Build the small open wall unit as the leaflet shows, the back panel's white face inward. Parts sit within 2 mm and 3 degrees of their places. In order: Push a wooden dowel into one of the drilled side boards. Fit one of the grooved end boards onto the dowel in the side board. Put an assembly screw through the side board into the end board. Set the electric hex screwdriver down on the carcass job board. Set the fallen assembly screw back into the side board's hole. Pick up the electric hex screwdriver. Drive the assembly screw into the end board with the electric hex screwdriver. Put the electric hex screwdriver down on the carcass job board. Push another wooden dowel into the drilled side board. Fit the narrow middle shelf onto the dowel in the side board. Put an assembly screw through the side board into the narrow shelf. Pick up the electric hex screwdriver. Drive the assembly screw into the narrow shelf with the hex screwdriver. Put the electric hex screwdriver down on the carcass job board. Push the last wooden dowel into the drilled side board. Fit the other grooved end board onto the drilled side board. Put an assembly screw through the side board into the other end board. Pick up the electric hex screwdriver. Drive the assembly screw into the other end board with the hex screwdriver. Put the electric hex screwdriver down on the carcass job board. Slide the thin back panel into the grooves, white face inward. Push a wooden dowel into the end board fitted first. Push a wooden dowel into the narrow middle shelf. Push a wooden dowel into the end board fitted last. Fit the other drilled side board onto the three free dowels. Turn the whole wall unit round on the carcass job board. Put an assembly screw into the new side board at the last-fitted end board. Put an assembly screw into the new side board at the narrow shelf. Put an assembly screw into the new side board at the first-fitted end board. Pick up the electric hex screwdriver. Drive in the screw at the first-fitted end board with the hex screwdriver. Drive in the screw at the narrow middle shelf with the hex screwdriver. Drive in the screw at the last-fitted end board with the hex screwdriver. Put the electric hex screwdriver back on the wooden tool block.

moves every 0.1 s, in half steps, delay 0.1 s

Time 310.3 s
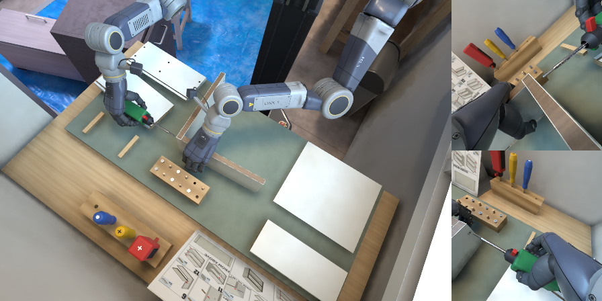C570 R443684345539592507453526416036t516520625i520571626m505571626r488571622l473570609e459655435 L488696316500600499563501578033t515478624i521429625m504429626r488429621l473427609e580655349

Rt499533489r500496499e454460519
Re451454520
Re450448517
Re451442512
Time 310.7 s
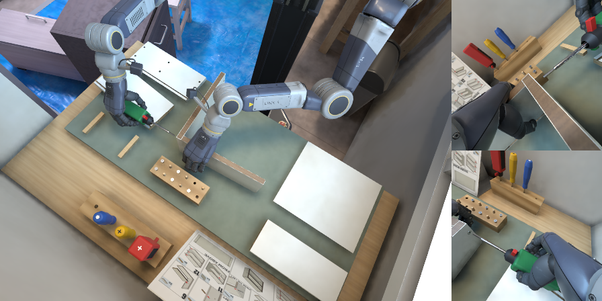C570 R442684345539592507453526416036t515520624i520571626m504571626r488571622l473570609e450645441 L488696316500600499563501578033t515477624i521429625m504429626r488429621l473427609e580655349

Re452438509
Re455436504
Re460438499
hold
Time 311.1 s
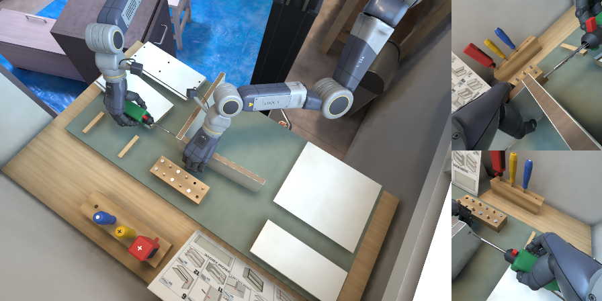C570 R442684345539592507453526416036t515520624i520571626m504571626r488571622l473570609e442635443 L488696316500600499563501578033t515477624i521429625m504429626r488429621l473427609e580655349

hold
hold
hold
R486498506498500504500e494492495 L498490504
R469498508495500506500e495490502 L498474504
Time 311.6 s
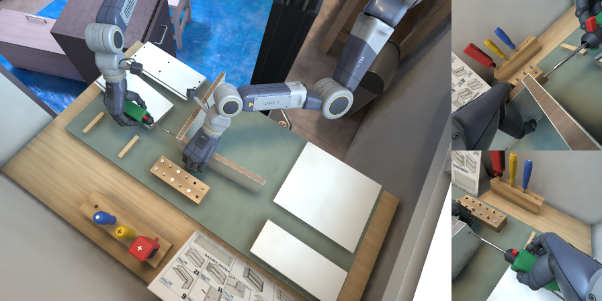C570 R442684345539592506453526416036t515520624i520571626m504571626r488571622l473570609e440631445 L488696316500600499563501578033t515477624i521429625m504429626r488429621l473427609e580654349

R446496512490500511500e498494508 L498452504
R426494515487498516500e502498513 L501436503
R414494518485498519500e504498514 L501424503
R409500518485498519500e505502512 L498422504500502500500
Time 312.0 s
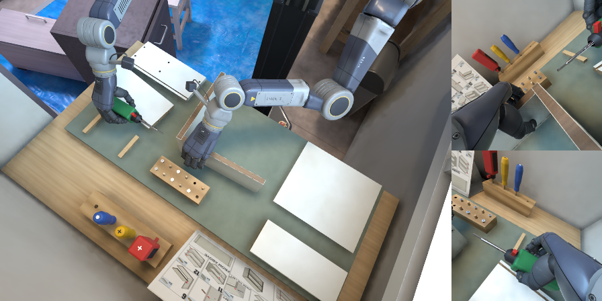C570 R429683347530595499452514414036t515520624i520571626m504571626r488571622l473570609e441631449 L488684316500600498563501578033t515477624i521429625m504429626r488429621l473427609e579652346

R415514516487500516500e504508502 L498432504
R424530512489500512500e504512493 L498448504
R440544507494500508500e503514481 L498470504
R458550507e501514476 L498488504
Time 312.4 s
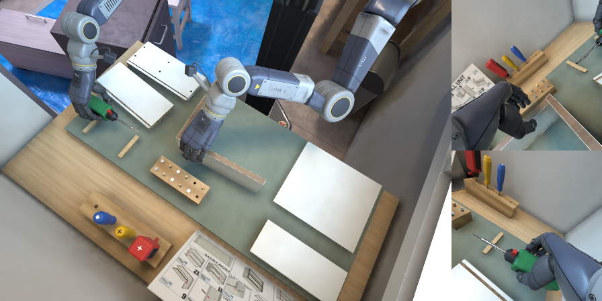C570 R410688349519598490451501413036t515520624i520571626m504571626r488571622l473570609e443634449 L488670316500600498564502577033t515477624i521429625m504429626r488429621l473427609e576648343

R477544506e501512480
R486532504499500502500e501508485
R495520502e499504488
R496510503
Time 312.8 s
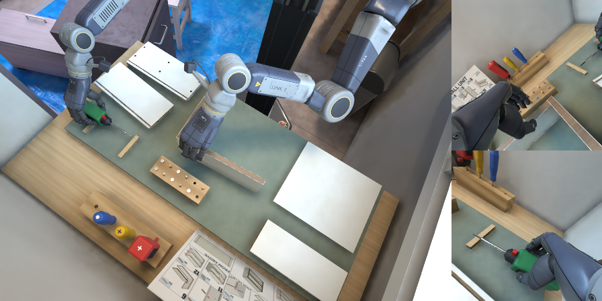C570 R406696349519598490451500413036t515520624i520571626m504571626r488571622l473570609e444636447 L488669316500600499564501577033t515477624i521429625m504429626r488429621l473427609e576648343

R498504504
L499500502
hold
hold
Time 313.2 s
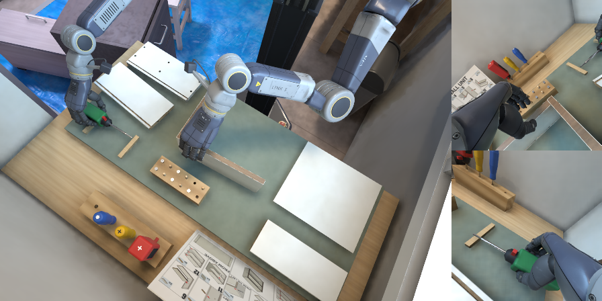C570 R406697349518598490451500413036t515520624i520571626m504571626r488571622l473570609e444636446 L488669316500600499564501577033t515477624i521429625m504429626r488429621l473427609e576648343

hold
R498506504t499517496i500491498m500494498r500498500l500499500
Rt500499500i500499500m500499500r500499500l500499500
Rt500499500i500501500m500501500r500502500l500502500
Rt500498500i500503500m500503500r500503500l500503500
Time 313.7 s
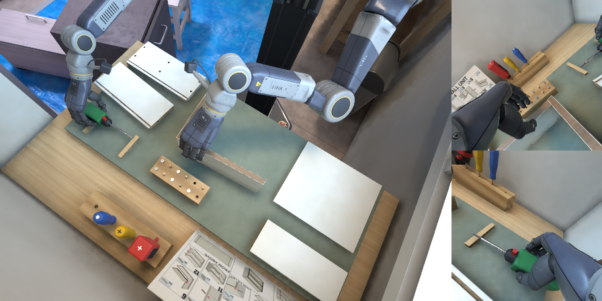C570 R406697349518598490451500413039t516518625i520572626m504572626r488571622l474570609e444636446 L488669316500600499564501577033t515477624i521429625m504429626r488429621l473427609e576648343

R498504504t499497500i500504500m500504500r500504500l500504500
Rt500494499i500507499m500507499r500507500l499509500
Rt500492500i500509499m500509499r500510499l500509500
Rr500507499 L498502504
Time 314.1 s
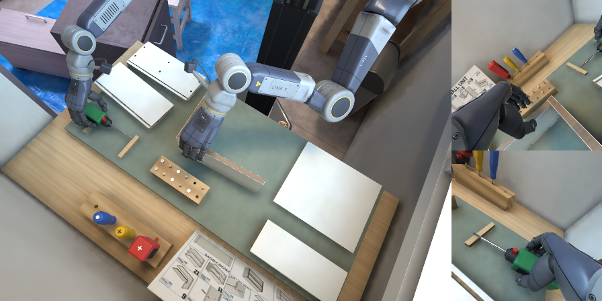C570 R406697349518598490451500413050t515514624i520579626m504579626r488578622l473578609e444637446 L488669316500600499564501577033t515477624i521429625m504429626r488429621l473427609e576648343

Rt500498500i500503500m500503500l500505500
Rl499504500
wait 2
Ri501499500 Lt499501501i500498501m500500499
Lt499508502i499490502m500509495r500505498l500501500
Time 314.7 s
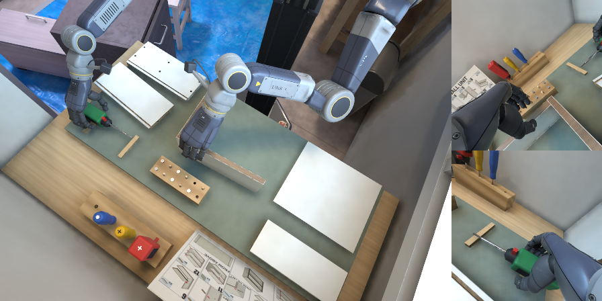C570 R406697349518598490451500413058t515511624i521583626m504583625r488583621l473585609e444637446 L488669316500600499564501577034t515478624i521429625m504430625r488429621l473427609e576648343

Lt499520502i497478502m501522478r501519486l503514496
Lt500529499i495471498m502526460r502530467l506531480
Lt501526497i498477496m500514461r502524454l506531462
Li498487497m501504475r501510463l501517461
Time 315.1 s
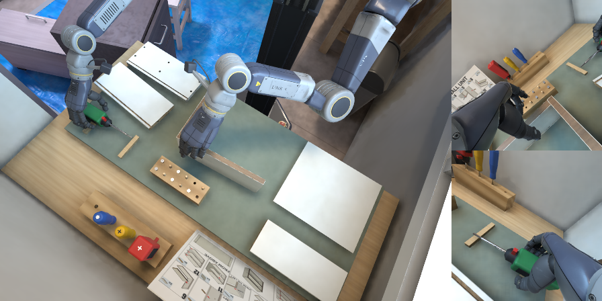C570 R406697349518598490451500413058t515511624i521583626m504583625r488583621l473585609e444637446 L488669316500600499564501577063t515506625i517399625m505456586r489460587l478458587e576648343

Li498496498m501502492r501501480l501504475
Lm500501495l501500491
Lm500500497r500500498
Lr500499499l501500498
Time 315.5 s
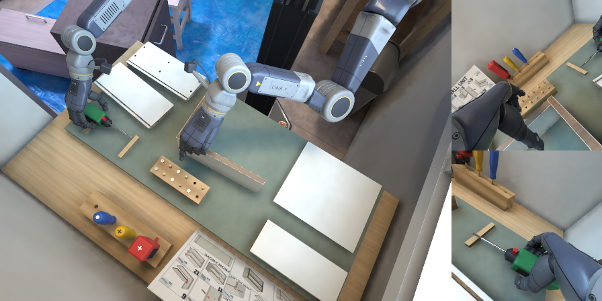C570 R406697349518598490451500413058t515511624i521583626m504583625r488583621l473585609e444637446 L488669316500600499564501577070t515512623i515399625m506457575r490460567l479462563e576648343

R498500504
R495490504
R495474506 Ll500500499
R497456505
R501444507
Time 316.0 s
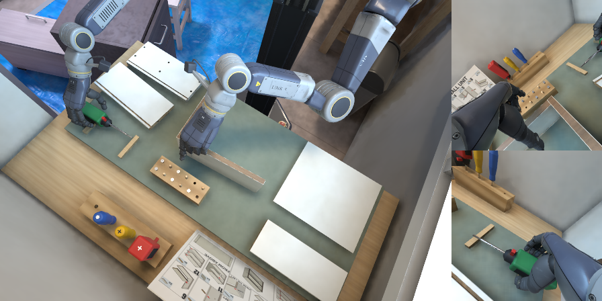C570 R406694349518598490451500413058t515511624i521583626m504583625r488583621l473585609e443635447 L488669316500600499564501577070t515512623i515399625m506457574r490460566l479462561e576648343

R507438508e485468512 Ll500499499
R511442506e485468512
R509460505e488476505
R507478504
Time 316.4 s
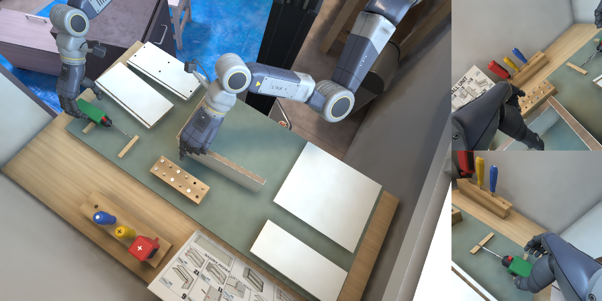C570 R407681350518598490451500413058t515511624i521583626m504583625r488583621l473585609e441630451 L488669316500600499564501577070t515512623i515399625m506457574r490460566l479461560e576648343

R503492504
hold
hold
hold
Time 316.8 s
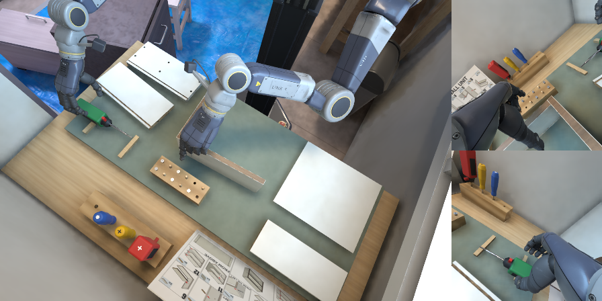C570 R408677350518598490451500413058t515511624i521583626m504583625r488583621l473585609e441628452 L488669316500600499564501577070t515512623i515399625m506457574r490460566l479461560e576648343

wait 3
Rt513505501i500509499m500503501
Rt539526496i501527495m500515501r499509500l499503500
Rt552549481i503544485m500539498r498530497l495511496
Rt539566463i504544477m500554485r496549486l492522490
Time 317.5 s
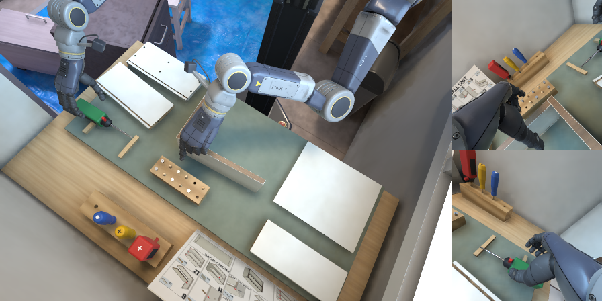C570 R408677350518598490451500413058t544525624i522602623m504594627r487589622l472588609e441628452 L488669316500600499564501577070t515512623i515399625m506457574r490460566l479461560e576648343

Rt503568455m500545480r496543481l490528482
Ri502512490m500524485r498523485l492525481
Rt486521486i501507494m500509493r499508493
Rt494502500i498495505m500497503r500502499
